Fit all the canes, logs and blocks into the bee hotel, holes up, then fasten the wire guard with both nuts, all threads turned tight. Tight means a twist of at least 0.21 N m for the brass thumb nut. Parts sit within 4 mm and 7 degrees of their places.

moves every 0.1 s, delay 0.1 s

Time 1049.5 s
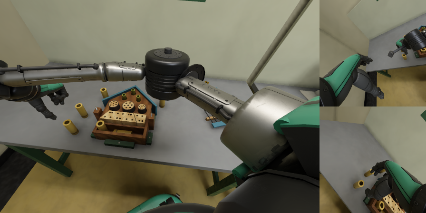C548 R414585324500600501476499597052t515513624i524580625m506580626r490540566l478539560e504539315 L384525275500600500531500405096t515512623i521394624m504394625r487393622l472396602e381525182 E472543

R499507500t500501500i500499500m500499500
R498514500t500506500i500497500m500497499r500500499l500501499
R497524500t500502500i500498500m500497500r499500500l501500500
R498527501t500502500m500498500r500501500
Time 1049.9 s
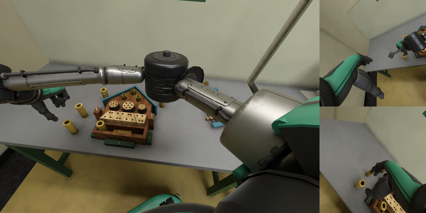C548 R413589324500600500476500597047t515516624i524578625m506578625r490540566l478539559e504541315 L384525275500600500531500405096t515512623i521394624m504394625r487393622l472396602e381525182 E472543

R499523500t500506500i500496500m500496500r500500499l500500499
R500514501t500501500i500499500m500499500r501500500l500501500
R500506500t500505499i500497499m500497499r500500499l500500499
R500503500499501500500t500498500i499500500m500501500r500500501l500500501
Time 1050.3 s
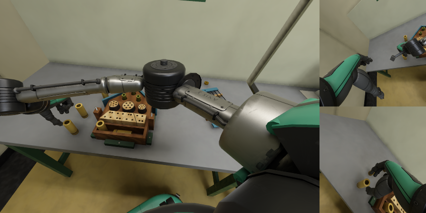C548 R413597324500600501476500597041t515519624i524576625m506575625r490540565l479539559e504545313 L384525275500600500531500405096t515512623i521394624m504394625r487393622l472396602e381525182 E472543

Ri500501500
Ri500501501
R501500500
hold
hold
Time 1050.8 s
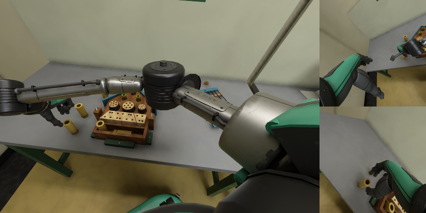C548 R412597324500600500476500597043t515518624i524576626m506576625r490540566l478539560e503545313 L384525275500600500531500405096t515512623i521394624m504394625r487393622l472396602e381525182 E472543

hold
R500505500t500503500i500497499m500499500
R501511500501499501500t500507499i500495499m500497499r500500498l501500498e502502501
R501515500t500500501i500499500m500499500r499500500l501500500
R501515500t500504500i500498500m500498500r500500499
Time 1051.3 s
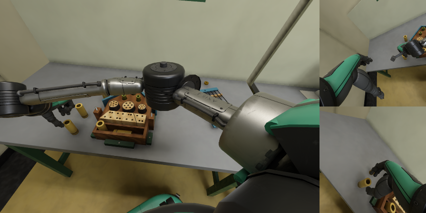C548 R413600324500600500476500597039t515521624i524574625m506575625r490540566l478539559e504546313 L384525275500600500531500405096t515512623i521394624m504394625r487393622l472396602e381525182 E472543

R501513500t500500501r500500501l500500501
R500509500t500502500m500499500
R500504500t500507499i500496500m500497500r500500499l500500499
Rt500501500i500501500m501500500r500500501l501500500
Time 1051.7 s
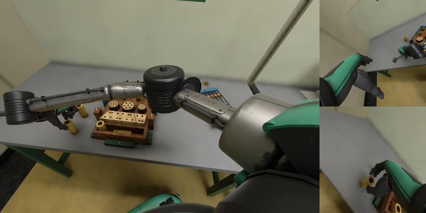C548 R413605325500600501475499597035t515522625i524572625m506573625r490540566l479539559e504548313 L384525275500600500531500405096t515512623i521394624m504394625r487393622l472396602e381525182 E472543

Rt500505499i500498500m500498500r500500499
Rt500501500i500498500m500498500r500500501l500500501
Rt500502500i500496500m500495500
Ri500496500
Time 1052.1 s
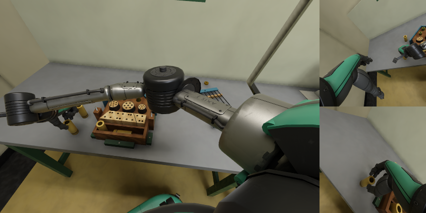C548 R413605324499600501475499597028t515527624i524570625m506571625r490540566l479539559e504548313 L384525275500600500531500405096t515512623i521394624m504394625r487393622l472396602e381525182 E472543

Rm500496500
Rt500504499i500499499m500500499r500500499l500500499
Rt501510498i499497499m500498499r500500497l501500497
R500500500t501514496i499495498m500496498
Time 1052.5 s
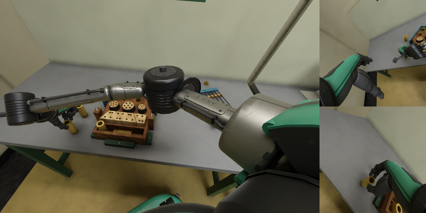C548 R413605324499600500475499597025t515527624i524567625m506567625r490540566l478539560e504548313 L384525275500600500531500405096t515512623i521394624m504394625r487393622l472396602e381525182 E472543

Rt501512497i499494499r500500497l501501497
Ri499492498m500494498r500500497l501500497
Rt501511497r500500497l500500498
Rr500500497l500500498
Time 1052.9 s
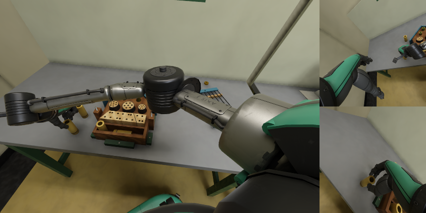C548 R413605324499600500475499597023t515530624i524568625m506567624r490540562l479540556e504548313 L384525275500600500531500405096t515512623i521394624m504394625r487393622l472396602e381525182 E472543

Rr500500497l500500498
hold
Rr500501497l500501498
hold
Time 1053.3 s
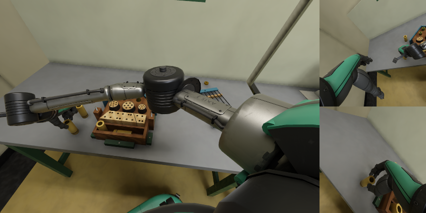C548 R413605324499600500475499597023t515530624i524567625m506567624r490540559l479540553e504548313 L384525275500600500531500405096t515512623i521394624m504394625r487393622l472396602e381525182 E472543

R500499500
R500494500
R500485500r499501499l500501499
R501470500
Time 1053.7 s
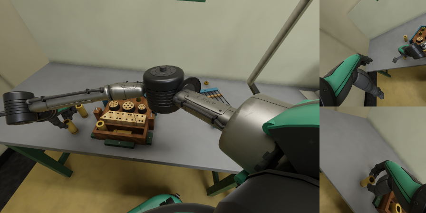C548 R413604324499600500475499597023t515530624i524567625m506567624r490541557l478541552e504548313 L384525275500600500531500405096t515512623i521394624m504394625r487393622l472396602e381525182 E472543

R501457500
R504445500r500502499e503469508
R512441499e508461512
R532453497e525469520
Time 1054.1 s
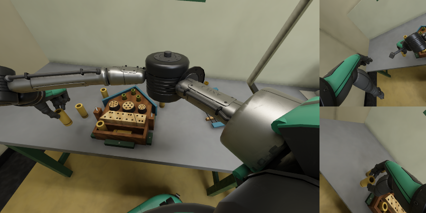C548 R414586325499600501476499597023t515530624i524567625m506567624r490543556l478542551e505541315 L384525275500600500531500405096t515512623i521394624m504394625r487393622l472396602e381525182 E472543

R552472496e542486526
R565488496e554497527
R568497496e557502523
R567502496e557504517
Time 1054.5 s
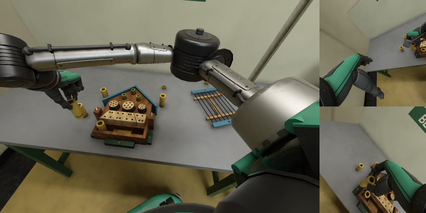C548 R435575323499600501476499597023t515530624i524567625m506567624r490543556l478542551e520532324 L384525275500600500531500405096t515512623i521394624m504394625r487393622l472396602e381525182 E472543

R563505495e555506512
R552511496e548507507
R540516497
R523516498
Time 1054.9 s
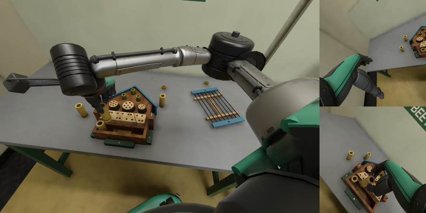C548 R458577321499600501475499597023t515530624i524567625m506567624r490543556l478542551e542534330 L384525275500600500531500405096t515512623i521394624m504394625r487393622l472396602e381525182 E472543

R510513499
R502508500
R501504500
hold
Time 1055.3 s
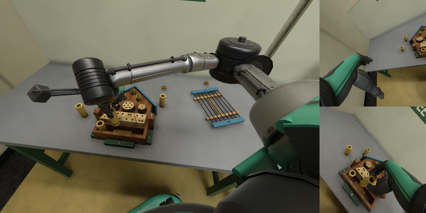C548 R462582321499600500476500597023t515530624i524567625m506567624r490543556l478542551e548537330 L384525275500600500531500405096t515512623i521394624m504394625r487393622l472396602e381525182 E472543

hold
R500500500
hold
hold
R501502499
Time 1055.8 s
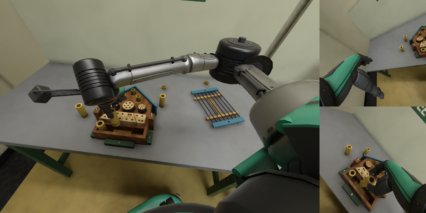C548 R462582321500600500476500597023t515530624i524567625m506567624r490543556l478542551e548537330 L384525275500600500531500405096t515512623i521394624m504394625r487393622l472396602e381525182 E472543

R502505499500500501500
R502509499
R501511499
R498512500
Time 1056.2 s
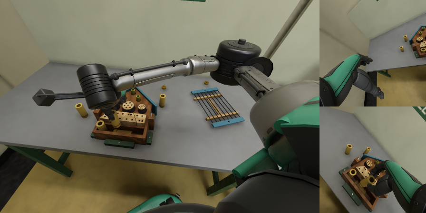C548 R463585321499600500476500597023t515530624i524567625m506567624r490543556l478542551e548538330 L384525275500600500531500405096t515512623i521394624m504394625r487393622l472396602e381525182 E472543

R496511501
R497508500
R498504500
R499502500
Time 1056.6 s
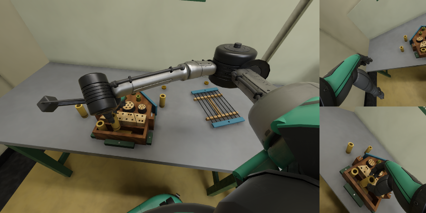C548 R462589321499600500476500597023t515530624i524567625m506567624r490543556l478542551e548541330 L384525275500600500531500405096t515512623i521394624m504394625r487393622l472396602e381525182 E472543

hold
hold
hold
R501500500499500501500
R501502500
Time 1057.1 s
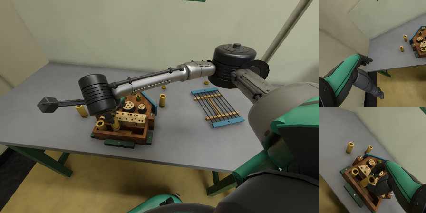C548 R461589321499600500476500597023t515530624i524567625m506567624r490543556l478542551e547541330 L384525275500600500531500405096t515512623i521394624m504394625r487393622l472396602e381525182 E472543

R501505500
R500507500
R500508500
R500507500
